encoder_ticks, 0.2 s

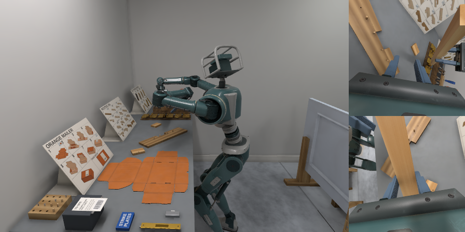R joints 109 25 -115 50 -35 95 90, 556 -162 221, -27 46 -85, 91 40 -8, 42. L joints 102 15 -88 124 -124 92 -31, 412 -38 221, 70 -18 -69, 40 -71 58, 40. Torso joints 355. Base. Camera -249 1439 656, 38 -88 -29, -92 -39 -3
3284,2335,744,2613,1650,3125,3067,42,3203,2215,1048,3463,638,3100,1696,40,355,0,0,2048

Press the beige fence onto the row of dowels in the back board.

3277,2318,750,2646,1714,3087,3256,32,3180,2175,1008,3420,552,3081,1736,40,355,0,0,2048
